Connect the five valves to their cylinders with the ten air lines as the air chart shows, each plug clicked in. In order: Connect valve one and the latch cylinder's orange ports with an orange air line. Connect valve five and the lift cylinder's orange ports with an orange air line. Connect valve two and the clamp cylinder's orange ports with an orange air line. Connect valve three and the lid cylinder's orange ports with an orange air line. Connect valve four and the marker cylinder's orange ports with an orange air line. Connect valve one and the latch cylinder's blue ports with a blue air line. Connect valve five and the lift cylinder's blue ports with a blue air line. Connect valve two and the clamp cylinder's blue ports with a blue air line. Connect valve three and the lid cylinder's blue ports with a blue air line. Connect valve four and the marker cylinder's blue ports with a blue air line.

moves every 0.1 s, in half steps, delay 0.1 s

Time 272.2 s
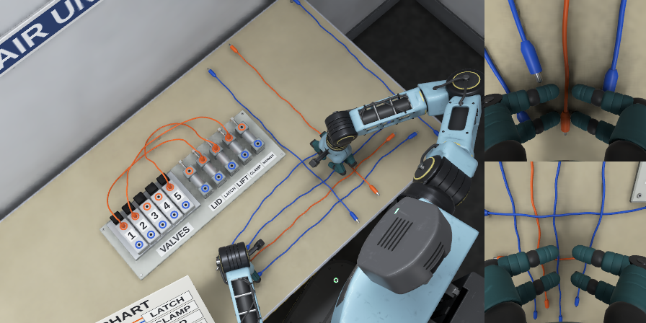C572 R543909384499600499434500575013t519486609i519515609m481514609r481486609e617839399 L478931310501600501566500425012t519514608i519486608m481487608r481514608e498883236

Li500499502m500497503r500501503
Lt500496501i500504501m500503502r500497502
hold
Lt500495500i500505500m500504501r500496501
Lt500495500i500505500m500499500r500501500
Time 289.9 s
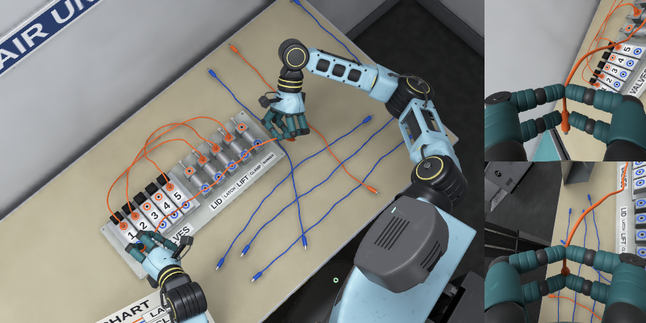C572 R508861382486562423435553554000t519494609i519507609m481507606r481494606e586848401 L427846317447548570560579491000t519506608i519493608m481489609r481511607e475861216

R486488600476530507500i500491494 L454540564506450487500
R483492595478530506500m500497498 L459540565507450484500
R480496590478532506500t500506496 L465540571510452481500
R476498587478534506500 L470540577510454478500
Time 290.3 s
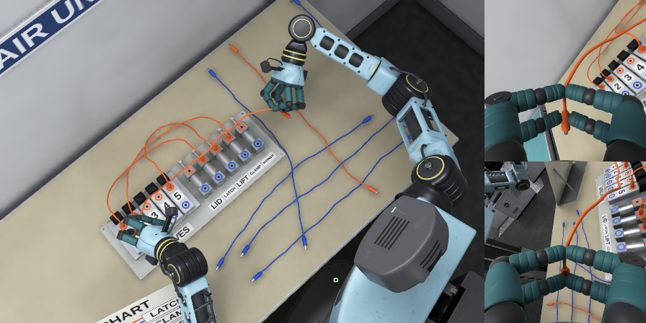C572 R505859398472550418442559556000t519495609i519507609m481507606r481494606e584846401 L418853328434551555566574511000t519506608i519493608m481489609r481511607e474866234

R469500582479538507500 L477538585512458472500
R461502577479542507500 L482536593513464470500
R454504568480544509500i500490494 L491530600514472469500
R448504558480546509500 L499526602516480468500
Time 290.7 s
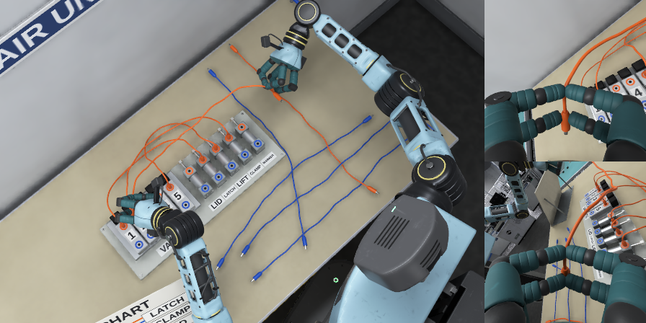C572 R499859412453538420452564560000t519495609i519507609m481506606r481494606e579845401 L414859342431558543572562531000t519506608i519493608m481489609r481511607e475866254

R444504546481548511500 L508522602519490468500
R442506536484550512500r500503498 L514518600520496470500
R443508526486550512500m500497498 L521514596522504474500
R446508519487550514500 L527510595522512478500
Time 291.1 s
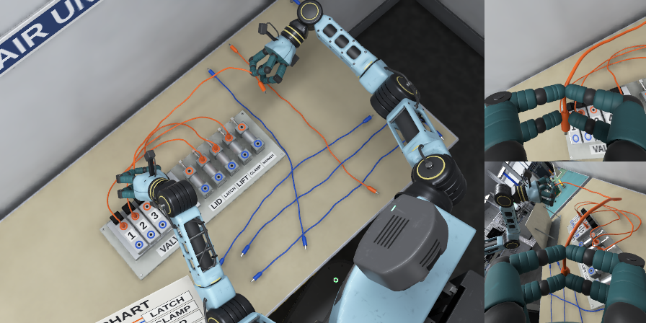C572 R490860421432527432464568563000t519495610i519507610m481506606r481494606e577847400 L415863360439566545579546541000t519506608i519493608m481489609r481511607e477861271

R451510512490550515500 L533506589526518485500
R457508506493552516500t500507495 L538504582529524490500
R465508499493552516500 L542504573534528492500
R472506495494550517500 L545502562538530494500
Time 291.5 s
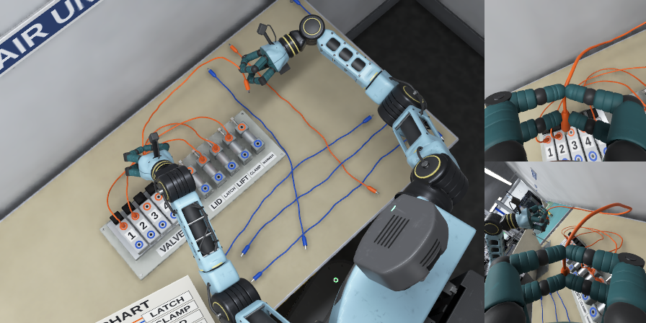C572 R482861424416519449475569568000t519495609i519507610m481506606r481494606e583854397 L419864374449564557586534539000t519506608i519493608m481489609r481511607e480857279

R480506489498546520500 L547500549543528494500e515526489
R484504484500544521500 L545500539546524492500
R486504476502542520500 L544502528547522489500
R484504468505540520500 L543504519548520486500
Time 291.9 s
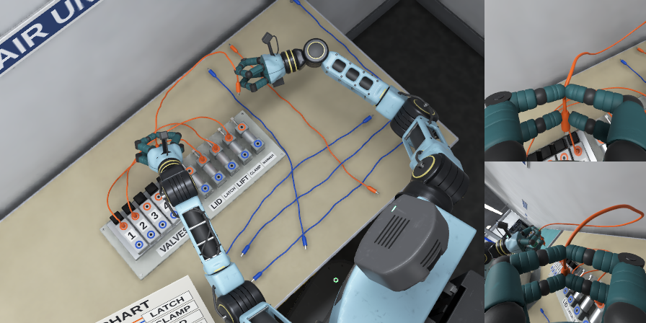C572 R477862423404509473486569571000t519495609i519507610m481506606r481494606e591863392 L427864384461551577592524531000t519506608i519493608m481489609r481511607e483861278

R482504460509538520500 L540504509549516485500
R479504455513536518500 L538504501549512485500
R476506449514536517500 L533506493548508484500
R473508444518536515500 L529508486549504481500
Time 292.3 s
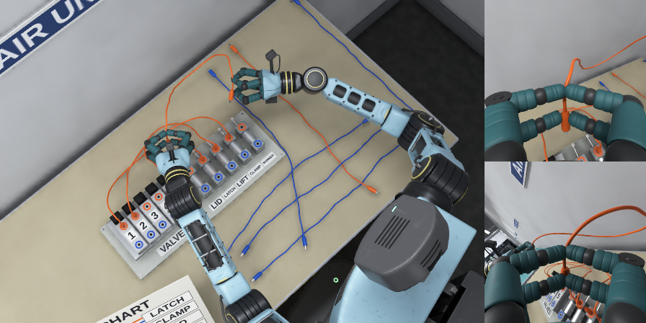C572 R474863418400499497497564577000t519495609i519507610m481506606r481494606e596870384 L434864387474529592596507526000t519506608i519493608m481489609r481511607e487868274

R466508437519538512500 L520512479549498481500
R459510429520538511500 L511516471547492482500
R458516427523538508500 L499522462544482484500
R457532430524540502500 L485530453540474486500
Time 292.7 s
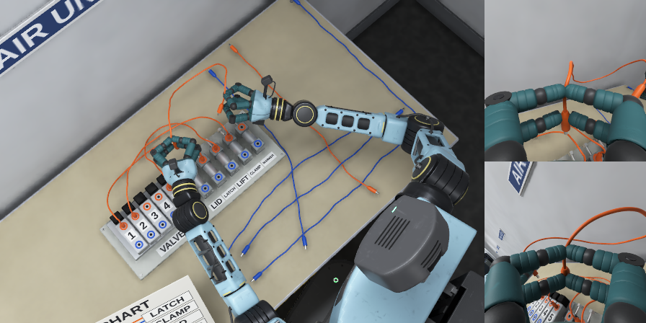C572 R468864410401492515508556582000t519495609i519507610m481506606r481494606e597870384 L438865385475508596596492526000t519506608i519493608m481489609r481511607e492874268

R451546436526542492500 L470540444532466491500e499518450
R444552435527542487500 L455550438522458499500e487512450
R441556437528540481500 L444554435512454505500e500510468
R438560441528536477500 L440558435502452508500e520512491
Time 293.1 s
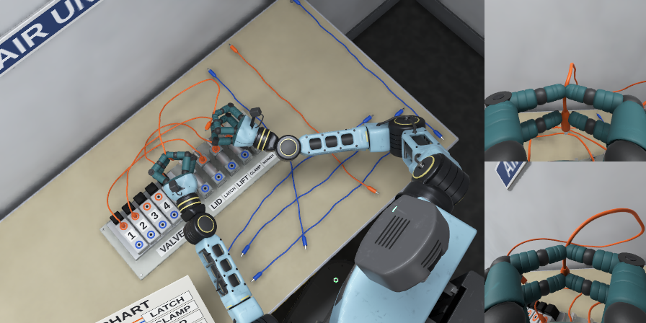C572 R459872398408489538530542585000t519495609i519507610m481506606r481494606e588870384 L432872376456491589589480542000t519506608i519493608m481489609r481511607e494878261

R440562444527534475500 L439558438492452509500e539512512
R442564448526532473500 L439562443483454510500e547510526
R443568450524532474500 L440568444477454508500
R445570453524530474500 L443574445472456507500
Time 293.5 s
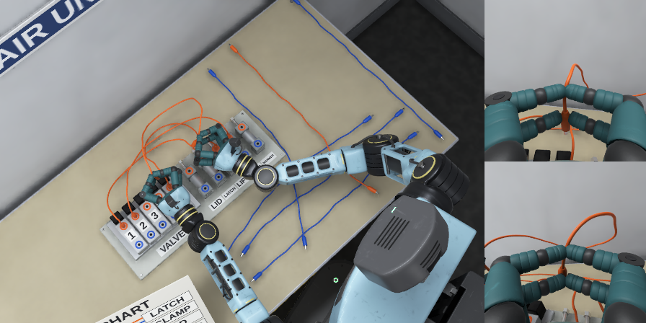C572 R449882390416494554551523583000t519495609i519507610m481506606r481494606e572875374 L421882366435492575576487564000t519506608i519493608m481489609r481511607e498880260

R451576454522528474500 L450580448470460504500
R460578458518524476500 L457582453471466503500
R474568467512516481500 L473570465479476500500
R487552477506508487500 L486554476487486501500
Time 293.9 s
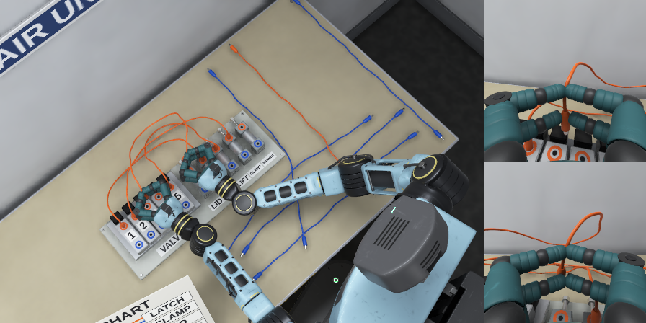C572 R442893384424497565564507576000t519495609i519507610m481506606r481494606e557875360 L412893358421499562562499579000t519506608i519494608m481489609r481511607e503880265

R497532488 L495530487
L500514496
hold
hold
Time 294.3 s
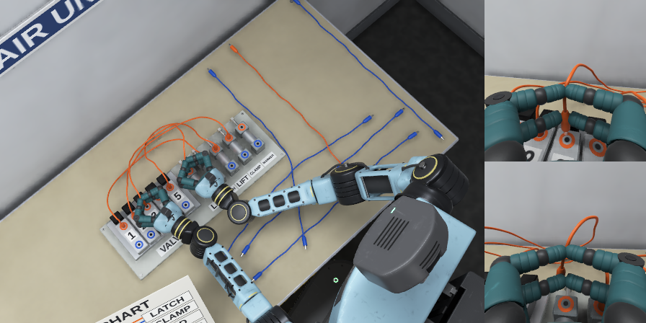C572 R440900381426499567567501574000t519495609i519507610m481506606r481494606e552874355 L410901355418502557557504582000t519506608i519494608m481489609r481511607e502880266

hold
L503498498
hold
hold
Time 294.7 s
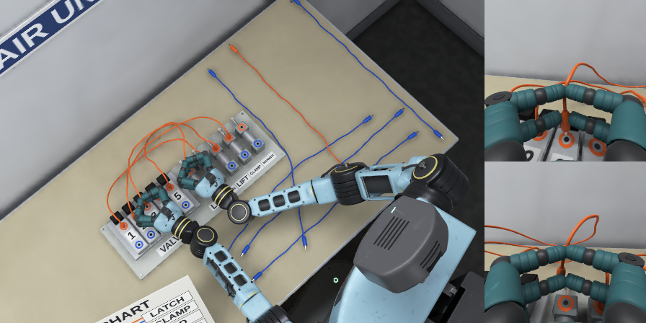C572 R440901381426499567567501574000t519495609i519507610m481506606r481494606e552874355 L410901355418502557557504582000t519506608i519494608m481489609r481511607e502879266

hold
R502498499
hold
R501496497
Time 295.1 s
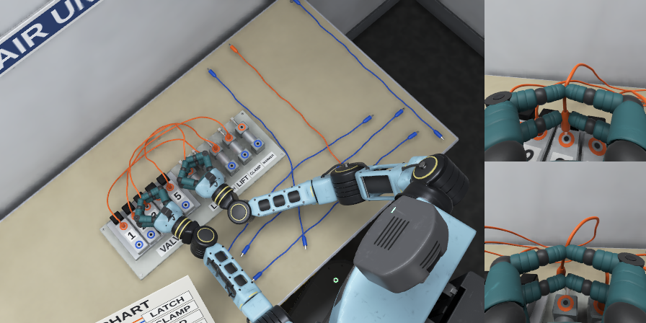C572 R440901382426499567567501574000t519495609i519507610m481506606r481494606e552874355 L410901355418503557557504582000t519506608i519494608m481489609r481511607e502880266

hold
hold
hold
L500502500500498500500
